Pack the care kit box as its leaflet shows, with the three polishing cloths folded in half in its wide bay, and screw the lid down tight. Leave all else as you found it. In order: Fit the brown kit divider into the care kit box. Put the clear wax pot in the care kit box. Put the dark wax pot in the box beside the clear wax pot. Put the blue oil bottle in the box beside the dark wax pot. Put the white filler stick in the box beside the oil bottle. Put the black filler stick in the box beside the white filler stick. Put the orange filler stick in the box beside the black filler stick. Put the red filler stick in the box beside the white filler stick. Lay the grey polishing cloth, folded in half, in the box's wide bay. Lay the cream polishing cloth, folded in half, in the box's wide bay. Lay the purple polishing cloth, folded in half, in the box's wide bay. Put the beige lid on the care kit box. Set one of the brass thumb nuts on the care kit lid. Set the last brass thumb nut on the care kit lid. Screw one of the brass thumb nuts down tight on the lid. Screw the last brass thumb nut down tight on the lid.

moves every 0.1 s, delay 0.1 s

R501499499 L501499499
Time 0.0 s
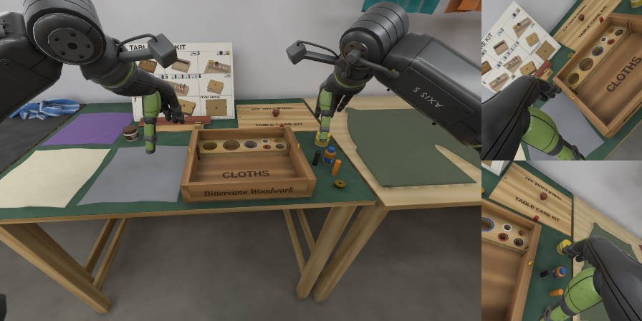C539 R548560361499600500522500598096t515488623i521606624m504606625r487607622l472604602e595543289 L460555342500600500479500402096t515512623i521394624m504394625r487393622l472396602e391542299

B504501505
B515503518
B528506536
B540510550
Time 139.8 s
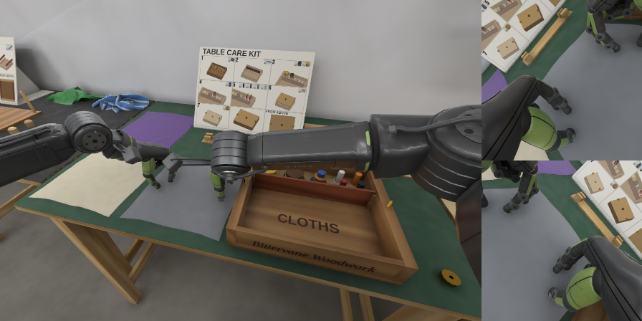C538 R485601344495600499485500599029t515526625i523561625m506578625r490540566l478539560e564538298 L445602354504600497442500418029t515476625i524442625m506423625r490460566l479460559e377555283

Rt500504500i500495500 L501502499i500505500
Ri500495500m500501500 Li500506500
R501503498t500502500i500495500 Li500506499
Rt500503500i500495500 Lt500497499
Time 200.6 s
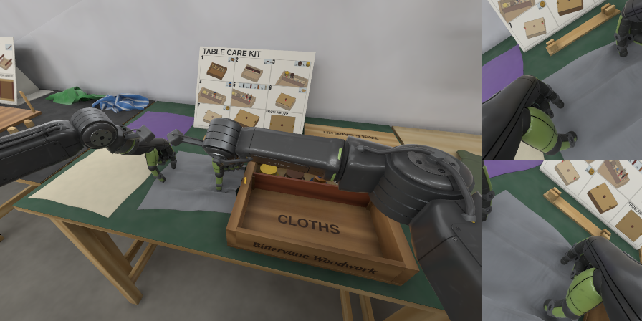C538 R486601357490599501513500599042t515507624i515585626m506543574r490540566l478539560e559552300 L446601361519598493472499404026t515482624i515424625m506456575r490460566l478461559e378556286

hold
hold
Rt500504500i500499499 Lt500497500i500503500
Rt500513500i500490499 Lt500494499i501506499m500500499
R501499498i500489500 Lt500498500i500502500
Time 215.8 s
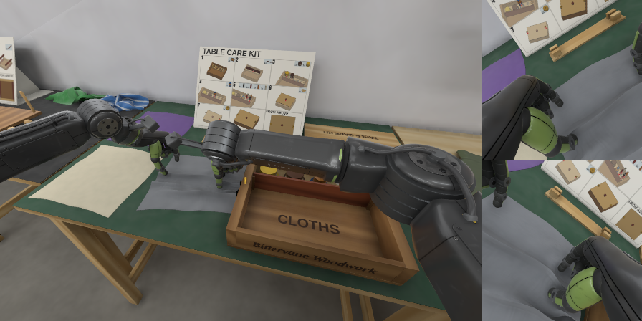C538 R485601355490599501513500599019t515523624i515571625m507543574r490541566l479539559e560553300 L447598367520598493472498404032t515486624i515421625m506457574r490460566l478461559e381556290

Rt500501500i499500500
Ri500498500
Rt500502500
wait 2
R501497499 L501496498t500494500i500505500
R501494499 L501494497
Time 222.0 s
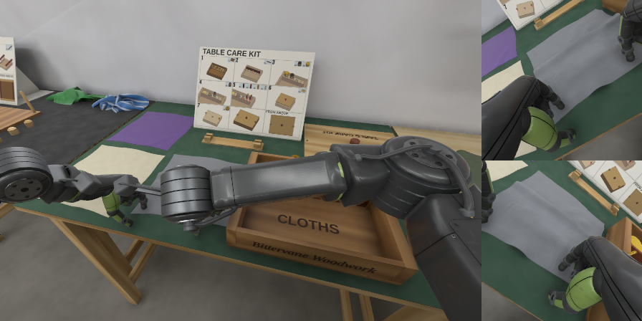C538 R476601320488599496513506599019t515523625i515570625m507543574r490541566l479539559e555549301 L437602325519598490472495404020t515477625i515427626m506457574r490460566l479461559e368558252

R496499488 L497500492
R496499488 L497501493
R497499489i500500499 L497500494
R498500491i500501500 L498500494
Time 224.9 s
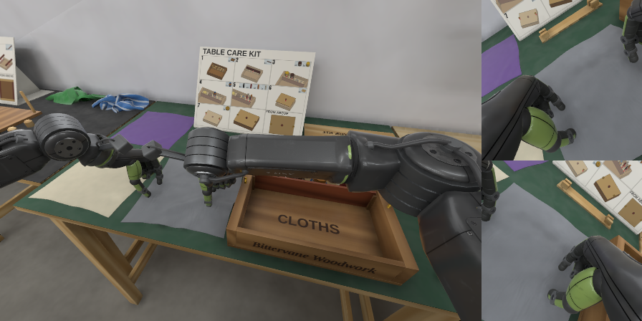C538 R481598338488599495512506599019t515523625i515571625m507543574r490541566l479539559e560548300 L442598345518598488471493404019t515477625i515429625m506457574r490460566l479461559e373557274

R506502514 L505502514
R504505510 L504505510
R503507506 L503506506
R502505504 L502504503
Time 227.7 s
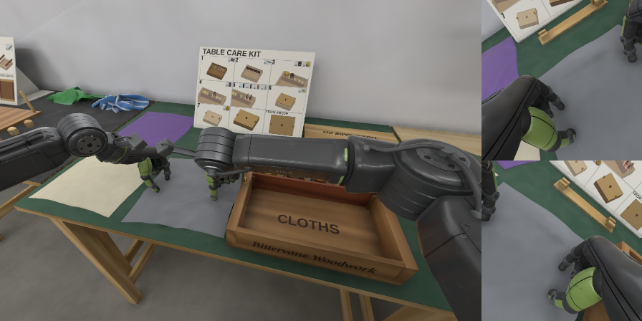C538 R483601345488599496513505599020t515523625i515571626m507543574r490541566l479539559e560550300 L444602352518598488471493404020t515477625i515428625m506457574r490460566l479461559e376558280

R499501492 L499501492499500500500
R499500492i500497499 L499501491i501504499
R499500491i500495499 L498501491i501506499
R498500490i500494499 L498500491i501507499
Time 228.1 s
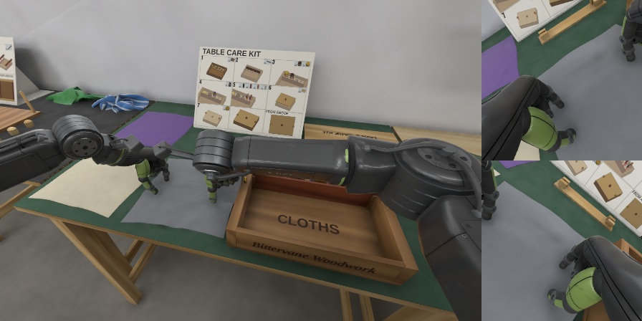C538 R483601343488599496513505599022t515523625i515575626m507543574r490541566l479539559e560550300 L443601349518598488472494404022t515477625i515424626m506457574r490460566l479461559e374558278

R499500491 L499500491i500507499
R499500493t500502500i501498500 L499500492
R499500494t500506499i501495499m500500499r500500499 L500500493i500505499
R499500495t501510498i502491499m500500497r500500497l500500497 L500499495
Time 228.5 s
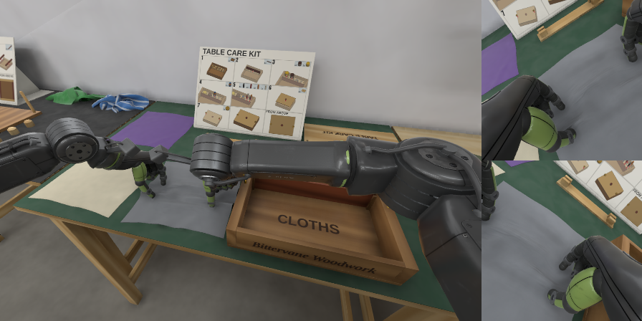C538 R482601340488599496513506599020t515523625i515573625m507543574r490541566l479539559e560550300 L443602346518598488472493404020t515477625i515429625m506457574r490460566l479461559e374558275

R500500496i501490498 L500499496
Rt500505499i500494499m500500497r500500497l501500497 L500499498
Rt500501500i500498500m500500497r500500497l501501498 Li500499500
Rt499499501i499502501m500500497l500501498
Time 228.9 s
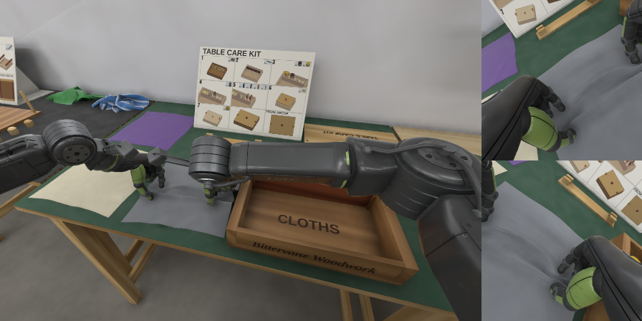C538 R482602338488599496513506599007t516532623i516564624m507543571r490540563l479539556e560550300 L442602345518598487471493404018t515477625i515432625m506457574r490460566l479461559e373558275

Rt500498501m500500497r500501498 Li500498501
Rm500500499 Li500498501
Rm500500501r500500501l500499501 Li500498501
Rm499500503l501499502 Li499497500
Rr500500502
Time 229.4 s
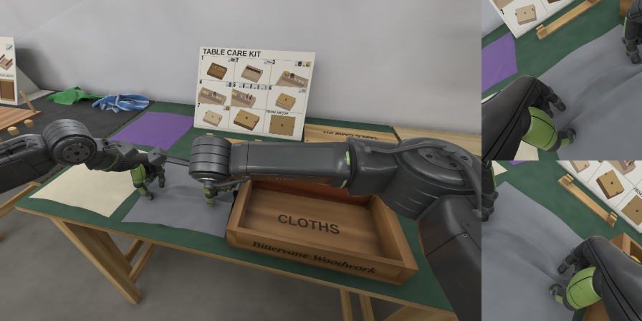C538 R482602338488599495513506599009t516530624i515565624m507543568r490541561l478540555e560550300 L442602345518598487471493404018t515477625i516431626m506457574r490460566l479461559e373558275

Rm500500503r500500502l500500502 L501500499i499497500
R500500499i500502501 L501501499
R500501499r500500502 L501501499
Rm500500501l500500501
hold
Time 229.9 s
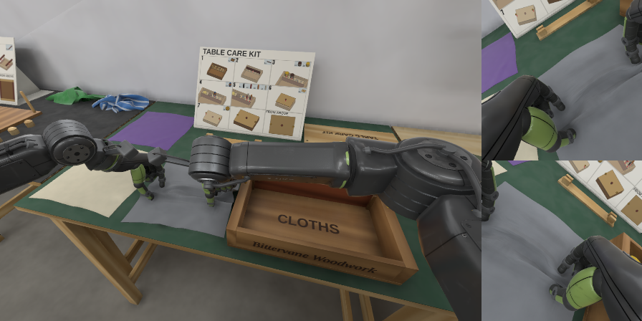C538 R482602338488599496513506599009t516530624i515566625m507543572r490541564l478540557e560550300 L443602345518598488471493404019t515477625i515430625m506457574r490460566l479461559e373558275

Li500497500
hold
Rt499499500m500501501
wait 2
Rt500498501i500503501l501500501 L501501500t500512500i500484501
R500501500t500490501i499510501r500499501 L502501501t500516500i500477500
R501501501t500482501i499518501m499500501 L502501502i500474499
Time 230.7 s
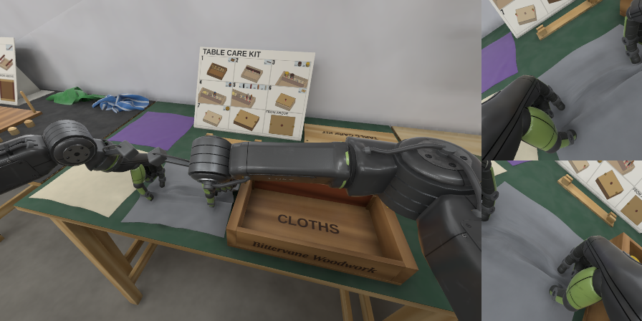C538 R482602338488599496513506599012t515528624i516566625m507544573r490541565l479540558e560550300 L442602345518598488472493404025t515482625i515427625m506457574r490460566l479461559e373558275

R501501502t500480500i499520500 Li500476498
R502502503i500521500 L501502503i500483498
R502502503i500519499m500500501 L502501504
R502502503i500517499 L502501504i499495499
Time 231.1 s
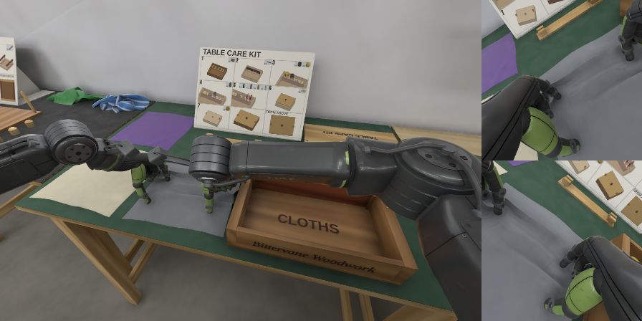C538 R482601339488599496512505599038t515508625i515579625m506544574r491540566l479540559e560550301 L443602346518598488471493404048t515493625i516404624m506457574r490460566l479461559e373558276

R502502504i500516499 L502501503i499499500
R502502503i500512499 L502501503i499501500
R502502503 L502502503i499503500
R502502503i500506499 L501502503i499503500
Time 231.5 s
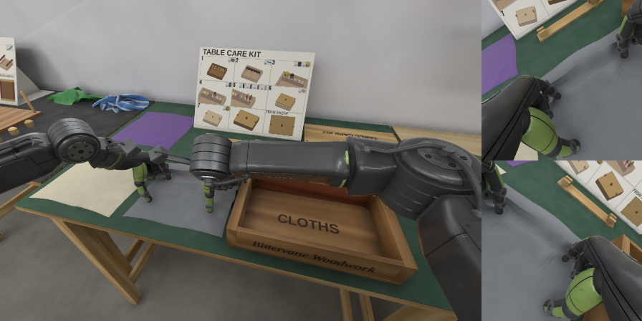C538 R482602340488599496512505599046t515507625i515591625m506544574r491540566l479540559e560550301 L443602347518598488471493404047t515493625i515406625m506457574r490460566l479461559e374558277

L501502503i499503501
R502502502i499503500 Li499503501
R502502503i499502500 L501502502i499503501
Ri499502500 L501502502i499503500
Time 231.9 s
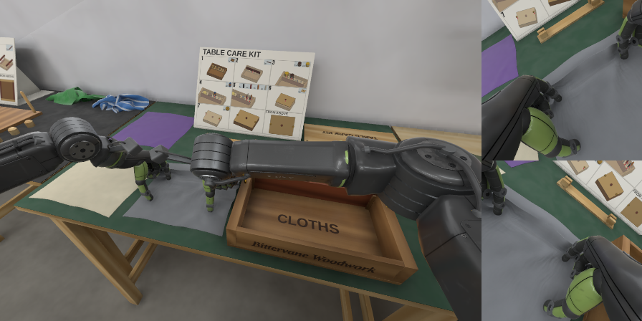C538 R482602341488599496512505599046t515507625i515590625m506544574r491540566l479540559e560550301 L443602348518598488471494404045t515493625i515410625m506457574r490460566l479461559e374558278

R502502502i499502500 L501502502i499503500
R502502502
Ri499502500
hold
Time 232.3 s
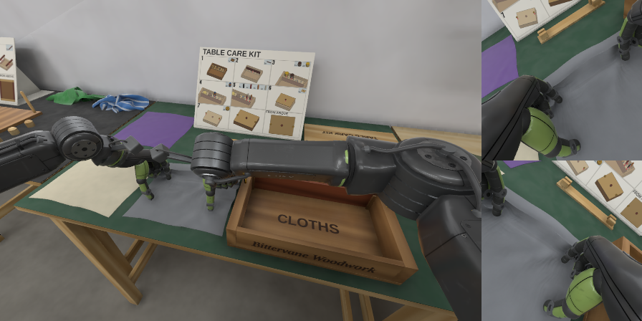C538 R482601341488599496512505599044t515507625i515588625m506544574r491540566l479540559e560550301 L444602349518598488471494404043t515493625i515413626m506457574r490460566l479461559e374558278

hold
R502500500i499503500 L500500500i499501500
R502498500i499502500 L500498500
R502496500 L500496500
R501494500 L501494500
R501495501i501498500 L502496501i501500500
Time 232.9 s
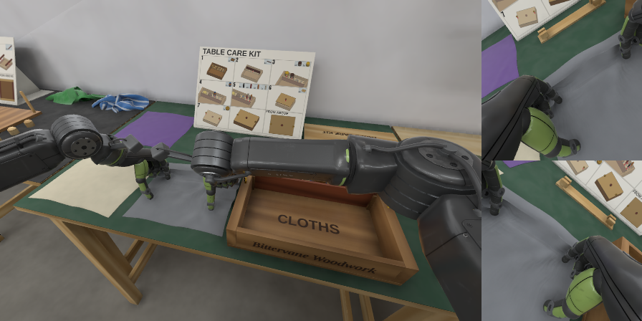C538 R482601341488599496512506599045t515507625i514589625m506544574r491540566l479540559e560549300 L443601349518598487471493404043t515493625i514414626m506457574r490460566l479461559e375558278

R502498502i501497500 L502498504
R502500503 L501500506
R502501504 L501500507
R502501504 L502501505i500499500
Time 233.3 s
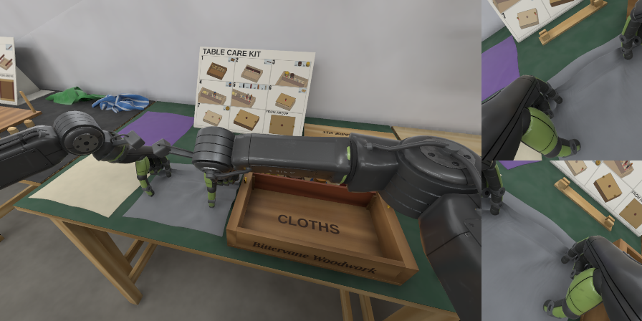C538 R483600343488599495513506599044t515507625i515587625m506544574r491540566l479540559e561549300 L444600351518598487471493404043t515493625i515414626m506457574r490460566l479461559e375558280

R502501502 L502501504
R501501501 L501501501
R501501500
L500500499
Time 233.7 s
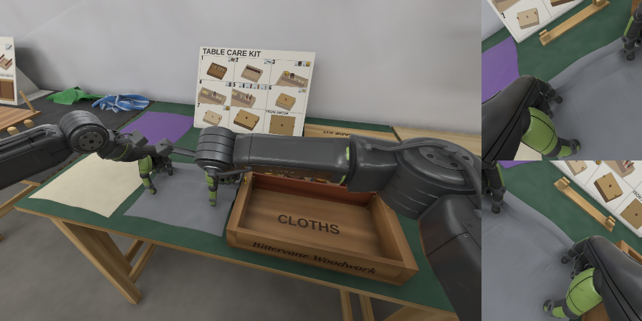C538 R483601344488599495513506599044t515507625i515587625m506544574r491540566l479540559e561550300 L444601353518598487471493404043t515493625i515414626m506457574r490460566l479461559e376558281

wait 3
R500500499
hold
L501500499
hold
L501501499
hold
L500500499
R501500499
L501500499
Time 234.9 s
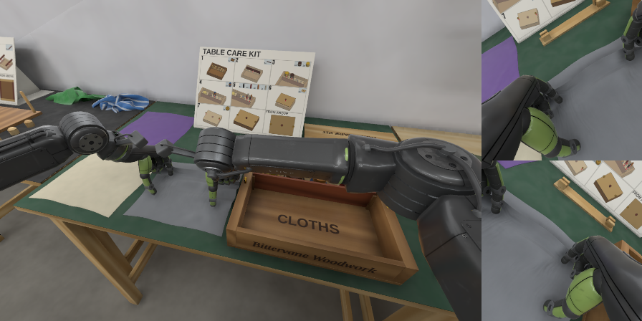C538 R483601344488599496513506599044t515507625i515587625m506544574r491540566l479540559e560550300 L444601353518598488471493404043t515493625i515414626m506457574r490460566l479461559e376559281

Li499499499
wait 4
R500500498 L500500498i499500501
R500500497 L500500497
R500500495 L499500495
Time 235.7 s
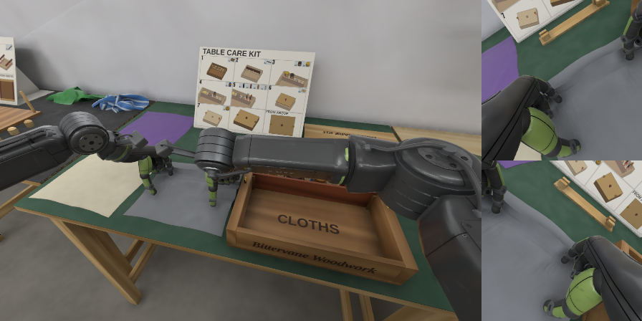C538 R483601344488599496513506599044t515507625i515587625m506544574r491540566l479540559e560550300 L444602353518598488471493404044t515493625i515413625m506457574r490460566l479461559e376559281

R499500494i500497501 L499501494i500501500
R499500493 L499500493
R499500491i500494501 L498500491i500505500
R499500490 L499500490
